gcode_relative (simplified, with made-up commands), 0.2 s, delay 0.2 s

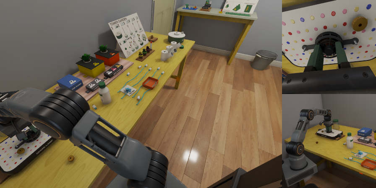R 566 232 70, 1 0 -100, -22 98 0, 31. Base. Camera -4 106 588, 49 -53 -69, -73 -68 0

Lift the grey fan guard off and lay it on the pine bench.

G91 G1 X0.0 Y0.0 Z0.0 A0.0 B0.0 C0.0 S10.6
